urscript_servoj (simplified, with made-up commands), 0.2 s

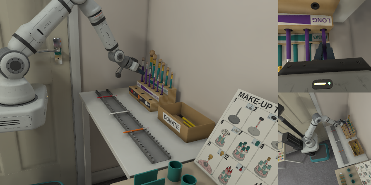R joints -22 40 109 0 -27 1, 706 257 136, 78 31 -54, -37 93 1, 10. Torso joints 467. Camera 259 -1057 522, 29 89 -35, 95 -30 4
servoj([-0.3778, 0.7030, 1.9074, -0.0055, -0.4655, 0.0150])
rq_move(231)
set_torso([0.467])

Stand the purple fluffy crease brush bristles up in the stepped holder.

servoj([-0.3775, 0.7036, 1.9075, -0.0067, -0.4669, 0.0165])
rq_move(194)
